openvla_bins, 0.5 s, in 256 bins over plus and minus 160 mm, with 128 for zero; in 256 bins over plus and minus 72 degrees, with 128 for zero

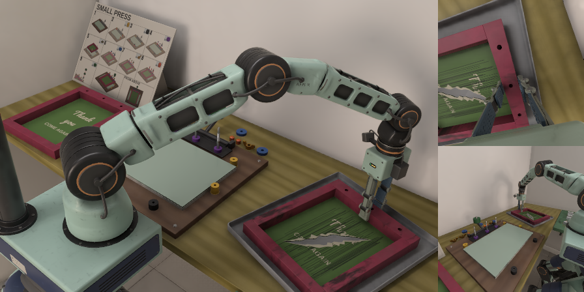R 389 159 1182, -5 84 55, 83 -27 49, 35. Base. Camera 1621, 3 -83 -56

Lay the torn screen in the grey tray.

128 129 128 130 129 127 93 128 128 128
